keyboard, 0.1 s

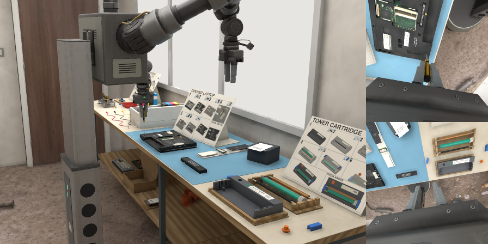R 195 216 1611, 0 100 0, 48 0 -88, 30. L -225 502 2200, 0 100 0, -90 0 -44, 14. Base. Camera 1457, 0 24 97, 100 0 0

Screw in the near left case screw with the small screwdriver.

L> r2 x14
